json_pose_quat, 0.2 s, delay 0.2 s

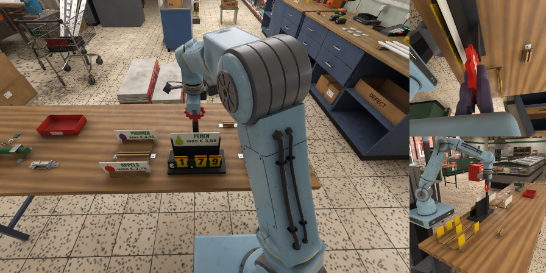R 532 207 1113, 0 0 -100, 100 0 0, 4. Camera 20 183 1519, 69 -2 -73, -2 -100 0
{"arm": {"position": [0.532, 0.207, 1.113], "rotation": [0.001, 0.707, 0.707, 0.001], "gripper": 0.004}}

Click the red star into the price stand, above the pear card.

{"arm": {"position": [0.533, 0.207, 1.113], "gripper": 0.052}}
